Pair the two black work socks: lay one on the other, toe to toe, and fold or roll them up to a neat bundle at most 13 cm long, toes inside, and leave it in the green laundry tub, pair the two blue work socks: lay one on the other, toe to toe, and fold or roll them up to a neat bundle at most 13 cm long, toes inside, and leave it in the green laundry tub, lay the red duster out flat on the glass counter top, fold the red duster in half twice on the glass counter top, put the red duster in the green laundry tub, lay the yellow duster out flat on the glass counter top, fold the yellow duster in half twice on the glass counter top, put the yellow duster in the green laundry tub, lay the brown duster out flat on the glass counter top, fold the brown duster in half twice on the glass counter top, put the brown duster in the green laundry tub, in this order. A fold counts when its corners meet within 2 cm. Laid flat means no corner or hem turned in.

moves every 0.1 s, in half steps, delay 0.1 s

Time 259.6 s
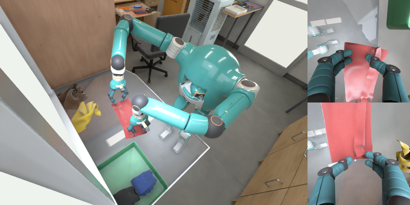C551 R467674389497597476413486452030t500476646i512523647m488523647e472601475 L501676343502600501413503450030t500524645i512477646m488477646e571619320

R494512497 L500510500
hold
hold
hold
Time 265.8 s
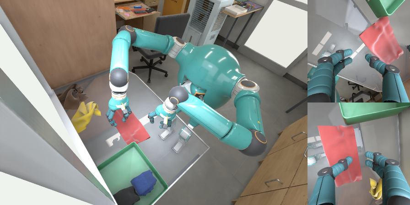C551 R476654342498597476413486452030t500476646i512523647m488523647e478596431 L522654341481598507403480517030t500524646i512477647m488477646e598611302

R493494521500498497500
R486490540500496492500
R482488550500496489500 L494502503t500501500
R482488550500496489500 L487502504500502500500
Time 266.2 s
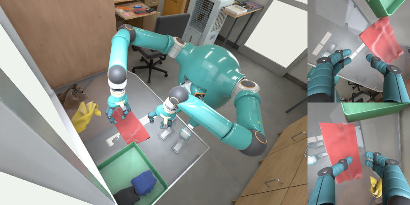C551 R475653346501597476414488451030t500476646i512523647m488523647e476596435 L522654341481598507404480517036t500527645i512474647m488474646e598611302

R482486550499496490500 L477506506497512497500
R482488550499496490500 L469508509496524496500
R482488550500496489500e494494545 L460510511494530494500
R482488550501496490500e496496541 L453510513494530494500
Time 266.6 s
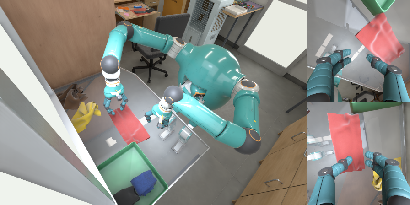C551 R471650357509596475414494448030t500476646i512523647m488523647e473597446 L518656343483598507405482526036t500527645i512474647m488474646e593611304

R482486550501496490500e496502544 L451510513493528493500
R483488551500496489500 L452512511493528493500
R482486550500498489500 L452510511494528494500
R482488550501498490500 L453512513494530494500
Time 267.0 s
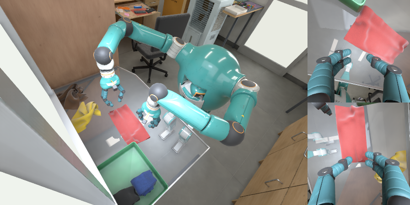C551 R467648368517595475416501446030t500476646i512523647m488523647e472597455 L508658345490599506412488546036t500527645i512474647m488474646e581612311

R483488548501496490500 L452512514494530494500
R483488548500496489500 L451512513493528496500
R482488550500496489500 L451510513493528496500
R482488550499496490500 L453512513494530494500
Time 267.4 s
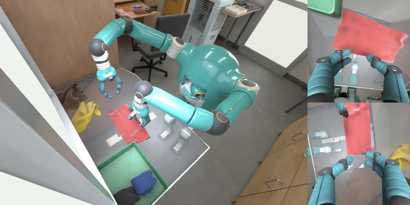C551 R463645380526594476418508444030t500476646i512523647m488523647e472598465 L497661348496600503426496567036t500527645i512474647m488474646e568612325

R482486550499496490500 L456512513494530494500
R485488547501496490500 L460514511494526494500
R490494530 L469514509496516499500
L477518506497506500500
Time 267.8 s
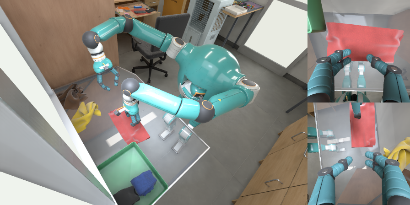C551 R460642390533591476420514441030t500476646i512523647m488523647e472599471 L488663351502600499441501580036t500527645i512474647m488474646e560613337

R501500499500500500500 L484518501
L487518501
R500500500 L489520503
L490518501
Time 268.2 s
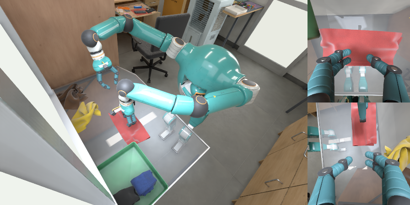C551 R460642391533591476420514441030t500476646i512523647m488523647e472599471 L485667351501600499442502581036t500527645i512474647m488474646e558614340

L494512500
hold
L500500500
hold
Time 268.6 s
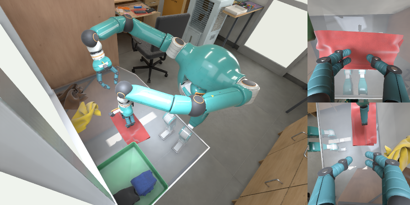C551 R460642391533591477420514441030t500476646i512523647m488523647e472599471 L483669351501600498442502581036t500527645i512474647m488474646e557616342

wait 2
L501510499
L504522499
L506530497500498500500
L506528497
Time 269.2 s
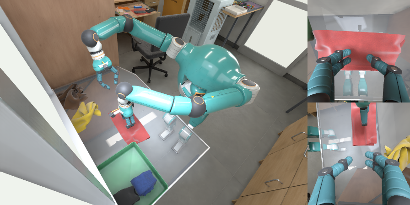C551 R460642391533591476420514441030t500476646i512523647m488523647e472599471 L484672351501600498442502581036t500527645i512474647m488474646e557617341

L503522500
L500516500
L500514500
L500512500
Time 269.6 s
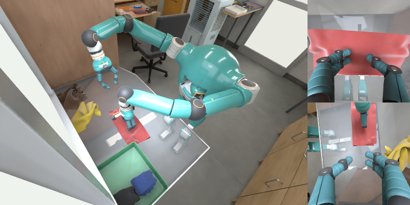C551 R460642391533591476420514441030t500476646i512523647m488523647e472599471 L484676351501600498441502581036t500527645i512474647m488474646e558620340

hold
L500504500
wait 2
Lt500496500i500505500m500505500
hold
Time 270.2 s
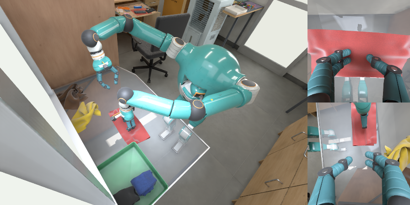C551 R460642391533591476420514441030t500476646i512523647m488523647e472599471 L484678351501600498441502581036t500527645i512474647m488474646e558620340

Lt500496500i500505500
Lt500496500i500505500m500505500
Li500505500
Lt500496500i500505500m500505500
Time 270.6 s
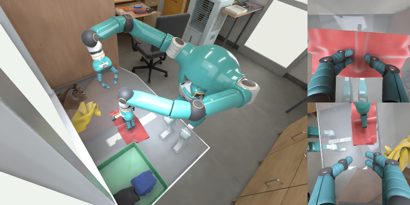C551 R460642391533591476420514441030t500476646i512523647m488523647e472599471 L484678351501600498441502581023t500521645i512481646m488481646e558620340

Li500505500m500505500
Lt500497500i500505500m500505500
Lt500497501i500505500m500505500
Lt500497501i500504500m500505500
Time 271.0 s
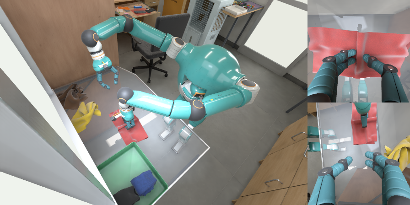C551 R460642391533591476420514441030t500476646i512523647m488523647e472599471 L484678351501600498441502581014t500517645i512487646m488486646e558620340

Lt500496500i500504500m500505500
Lt500495500i500505500m500505500
Lm500505500
Lt500495500i500505500m500505500
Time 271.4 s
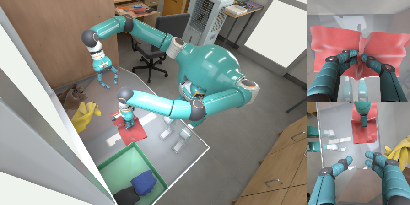C551 R460642391533591476420514441030t500476646i512523647m488523647e472599471 L484678351501600498441502581007t500514646i512491647m488490647e558620340

Lt500500499i500505500m500506500
Li500506500m500505499
L500506500i500506500m500502499
Lt500498499i500502499m500503498
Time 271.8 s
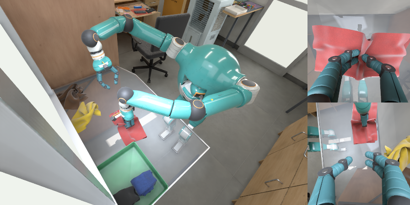C551 R460642391533591476420514441030t500476646i512523647m488523647e472599471 L484677351501600498441502581006t500516646i512495647m488492648e558620340

Lt500489496i500506496m500509496
Lt500480492i500512493m500516493
Lt500475488i500517491m500520491
hold
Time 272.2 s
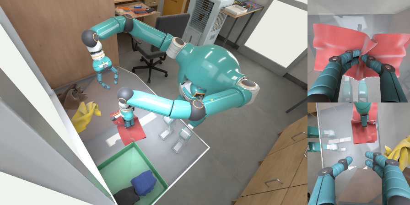C551 R460642391533591476420514441030t500476646i512523647m488523647e472599471 L484678351501600498441502581000t500512644i512497645m488495646e558620340

hold
hold
hold
L500502500
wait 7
L500500500
hold
hold
hold
hold
L504488501
L507472504500500503500
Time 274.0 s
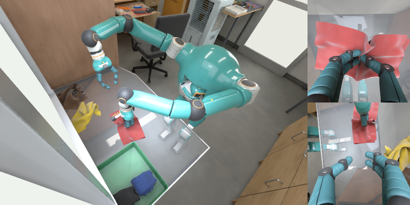C551 R460642391533591476420514441030t500476646i512523647m488523647e472599471 L485677351501600498441502581000t500511644i512497646m488498646e558620339

L507464504499500504500
L508464503499500504500
L507466504500500503500
L507466504500500503500
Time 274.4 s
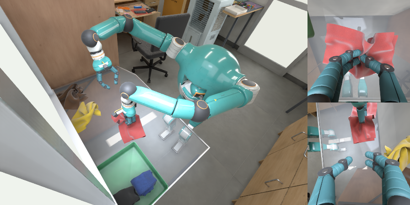C551 R460642391533591476420514441030t500476646i512523647m488523647e472599471 L486670352498600497441501581000t500511644i512497646m488498646e560617336

L507466504500500503500
L507468504500500503500
L506480503500500503500
hold
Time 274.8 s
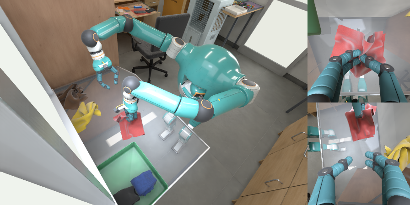C551 R460642391533591476420514441030t500476646i512523647m488523647e472599471 L487663353496600497441500581000t500511644i512497646m488498646e561613334

hold
hold
hold
L504490504503500500500
L509480508
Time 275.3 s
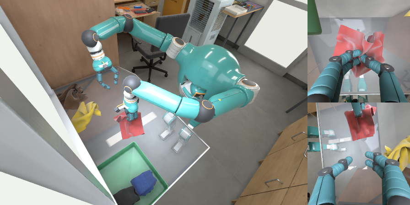C551 R460642391533591476420514441030t500476646i512523647m488523647e472599471 L488663353496600498441499581000t500511644i512497646m488498646e562612333

L509476508503498503500
L509478511
L507476510504500501500
L509476511
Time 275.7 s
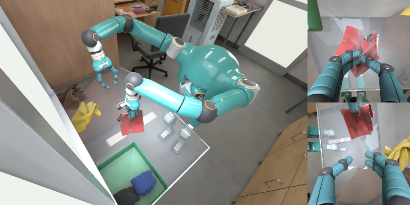C551 R460642391533591476420514441030t500476646i512523647m488523647e472599471 L489659355494600499440497580000t500511644i512497646m488498646e563610332

L510478510504500501500
L511478511
L513478516504498501500
L513478518506498503500
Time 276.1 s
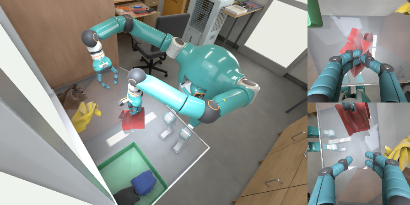C551 R460642391533591476420514441030t500476646i512523647m488523647e472599471 L491654357493600502440494580000t500511644i512497646m488498646e564608330

L516478518507498504500
L517480520507500504500
L517480520507500504500
L516480521507500504500
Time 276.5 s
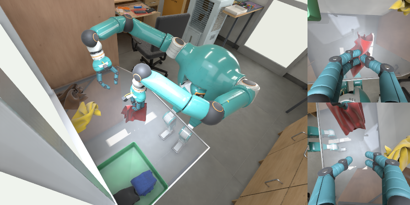C551 R460642391533591476420514441030t500476646i512523647m488523647e472599471 L494649361490599506440489579000t500511644i512497646m488498646e567607327

L516480521507498504500
L516482521506498503500
L510490513
hold
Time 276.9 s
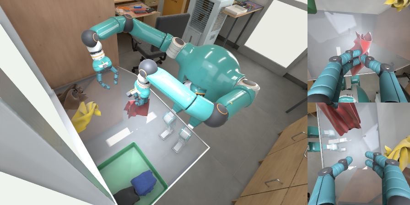C551 R460642391533591476420514441030t500476646i512523647m488523647e472599471 L498644367487599511440483578000t500511644i512497646m488498646e569605325

L500500500
hold
hold
hold
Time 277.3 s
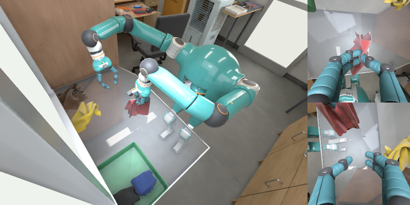C551 R460642391533591477420514441030t500476646i512523647m488523647e472599471 L498644367487599511440483578000t500511644i512497646m488498646e569605325

hold
hold
hold
hold
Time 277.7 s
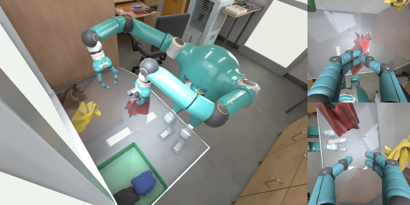C551 R460642391533591476420514441030t500476646i512523647m488523647e472599471 L498644367487599511440483578000t500511644i512497646m488498646e569605325

hold
hold
hold
hold
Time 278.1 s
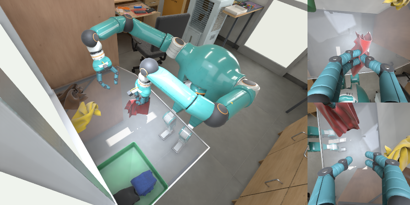C551 R460642391533591476420514441030t500476646i512523647m488523647e472599471 L498644367487599511440483578000t500511644i512497646m488498646e569605325

hold
L506500497511500508500
L511502494521500518500
L514504489526498520500
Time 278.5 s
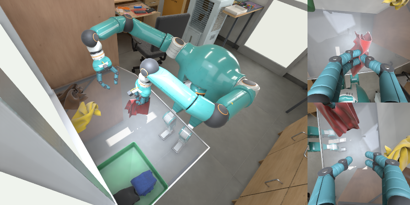C551 R460642391533591476420514441030t500476646i512523647m488523647e472599471 L498644367485598514440480577000t500511644i512497646m488498646e570606323

L514504491526498520500
L513502493526500520500
L514502491526500520500
L514504491526500520500
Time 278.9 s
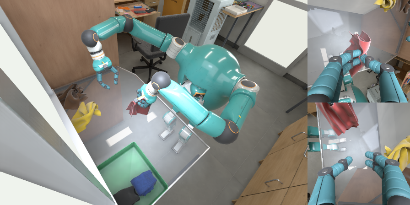C551 R460642391533591476420514441030t500476646i512523647m488523647e472599471 L501645365468589533445454570000t500511644i512497646m488498646e583617309

L514504491526500520500
L513504493526498520500
L513506493527498521500
L513506493526500520500
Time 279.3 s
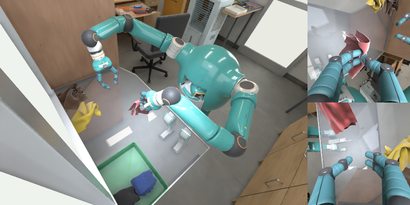C551 R460642391533591476420514441030t500476646i512523647m488523647e472599471 L503645364457577547452437561000t500511644i512497646m488498646e591625304

L513506493526500520500
L513504493526500520500
L513504493524500518500
L507504496516500513500
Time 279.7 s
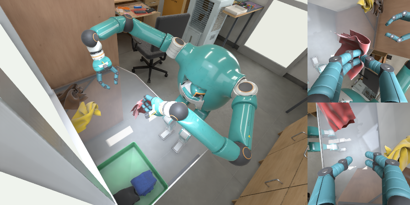C551 R460642391533591476420514441030t500476646i512523647m488523647e472599471 L506646362445558561464418545000t500511644i512497646m488498646e604640300

L501502499
hold
hold
hold
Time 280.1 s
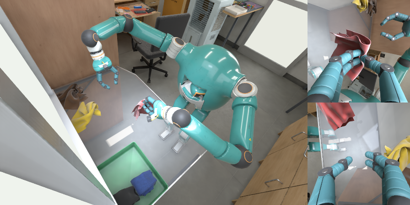C551 R460642391533591476420514441030t500476646i512523647m488523647e472599471 L507646362443553563467415542000t500511644i512497646m488498646e606642300

hold
hold
hold
hold
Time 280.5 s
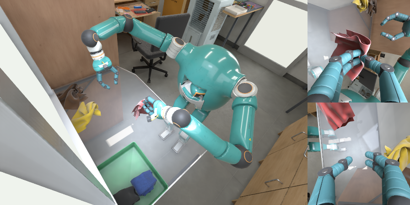C551 R460642391533591476420514441030t500476646i512523647m488523647e472599471 L507647362443553563467415542000t500511644i512497646m488498646e606642300

L506508494
L510518490
L513522484
L514522483
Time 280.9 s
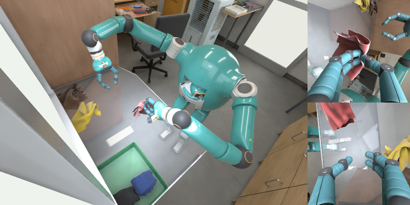C551 R460642391533591476420514441030t500476646i512523647m488523647e472599471 L508648361443553563467415542000t500511644i512497646m488498646e607643300

L518520479
L520520474
L523520472
L525522472
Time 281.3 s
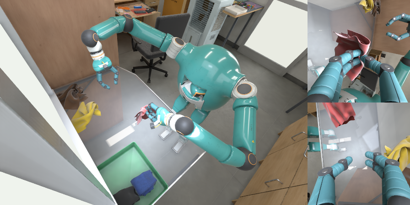C551 R460642391533591476420514441030t500476646i512523647m488523647e472599471 L512653356443553563467415542000t500511644i512497646m488498646e615646299

L524522470499500499500
L521522473
L520522474497500497500
L521522476
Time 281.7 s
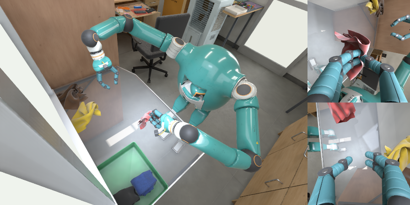C551 R460642391533591476420514441030t500476646i512523647m488523647e472599471 L517658350443553563467416542000t500511644i512497646m488498646e620647298

L521522476497500497500
L521522476497500497500
L520522474496500496500
L518522476494500494500
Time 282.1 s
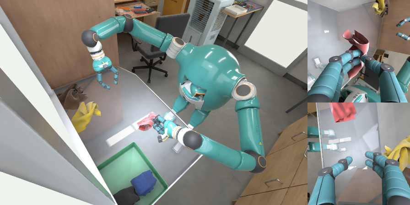C551 R460642391533591476420514441030t500476646i512523647m488523647e472599471 L521662345445556562465417544000t500511644i512497646m488498646e626648298

L517524477493500493500
L518524479493500493500
L517522480493500493500e514488497
L515520482491500494500e513488496
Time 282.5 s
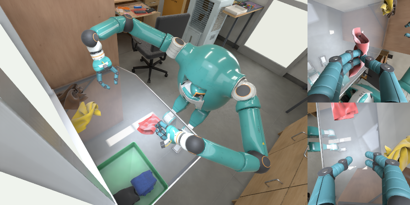C551 R460642391533591476420514441030t500476646i512523647m488523647e472599471 L525668340447561559461421547000t500511644i512497646m488498646e629647297

Re501494499 L514518483493500496500e511492497
L511518486494500494500
L511514486494500494500
L510514487494500494500
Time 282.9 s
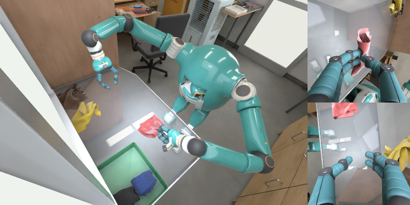C551 R460642391533591476420514441030t500476646i512523647m488523647e472598471 L528672336450566556458425551000t500511644i512497646m488498646e632645297

L508514489494500494500
L508512489494500494500
L507508493
hold
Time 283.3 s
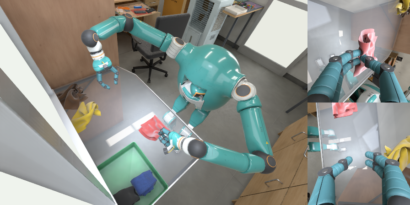C551 R460642391533591476420514441030t500476646i512523647m488523647e472598471 L531675333453571553455429555000t500511644i512497646m488498646e633644296

hold
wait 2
L500498500t500483491i500513493m500512493
L500496500t500494497i500500498m500499498
L500494500t500508501i500485501m500485501
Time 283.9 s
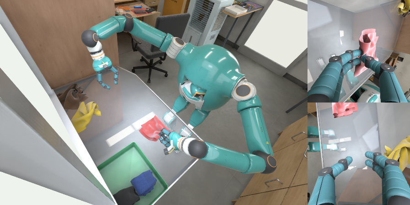C551 R460642391533591476420514441030t500476646i512523647m488523647e472598471 L531675333453571553455429555000t500511644i512497646m488497646e633644296

Lt500513501i500481501m500481501
L500496500t500515502i500482501m500482501
L501496499t500508501i500490501m500490501
L504494493i500496500m500496500
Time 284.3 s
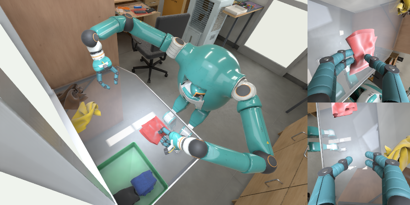C551 R460642391533591476420514441030t500476646i512523647m488523647e472598471 L531674333453571553455429555030t500524645i512477647m488478646e633644296

L508492489
L510492487
L511492489
L510492487t500499500
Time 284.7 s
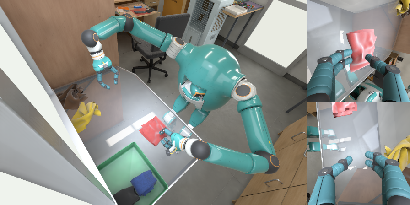C551 R460642391533591476420514441030t500476646i512523647m488523647e472598471 L533672331453571553455429555031t500525646i512477646m488477646e634643296

L510490487
L508482489493500493500
L507474490484500487500
L506468491482500485500
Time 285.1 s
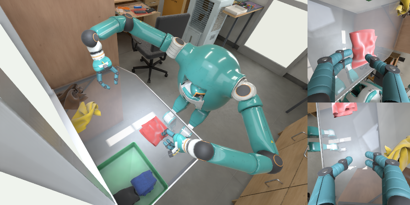C551 R460642391533591477420514441030t500476646i512523647m488523647e472598471 L535669328455574550453433557030t500524645i512477646m488477646e635640296

L507470493482500485500
L507468493482500485500
L507470490483500483500
L506470491484500484500
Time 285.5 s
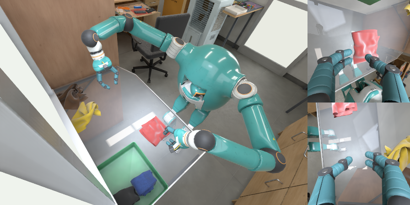C551 R460642391533591477420514441030t500476646i512523647m488523647e472598471 L537663326464585539446447565030t500524645i512477646m488477646e631632294

L507472493483502486500
L504482496
L500494497497500497500
hold
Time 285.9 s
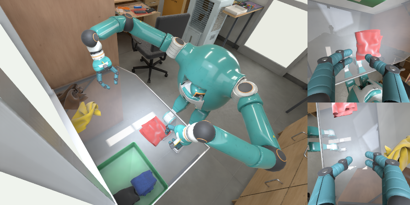C551 R460642391533591476420514441030t500476646i512523647m488523647e472598471 L538658325471590532442457570030t500524645i512477646m488477646e626626294

L500500500
R503500497t500501500i500499500m500499500 L501498501499502501500t500505500i500496500m500496500
R520506486503502503500 L504494501497510508500t500507500i500493500m500493500
R540514474504504507500 L507490499496520516500i500494500
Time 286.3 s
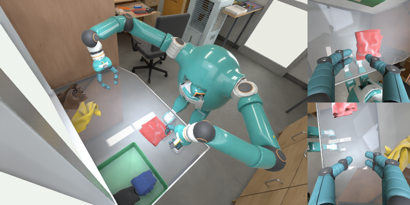C551 R460642390533592477420514442029t500477646i512523647m488523647e472598471 L538658325471590531444457571034t500526646i512475646m488475646e625626294

R548516469506504508500 L510488499497524520500
R549516467506504508500 L511486500497524520500
R548516466506504508500 L510486499497526520500t500501500
R547518467506506508500 L508486500497526520500
